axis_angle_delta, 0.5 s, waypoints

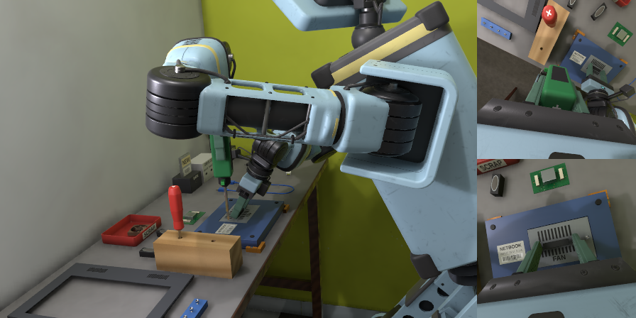R 471 -66 44, 50 0 -87, 2 -100 1, 60. L 425 108 259, -1 1 -100, 28 -96 -1, 42. Base. Camera 7 1003 520, 38 -89 -27, -93 -37 -9

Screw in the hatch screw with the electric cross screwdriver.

right position: -0.9 -0.8 7.6; rotation: 0.14 -0.44 0.89 23.6
left position: 7.6 -12.4 -0.2; rotation: 0.00 -0.02 1.00 28.9; gripper: 3.2
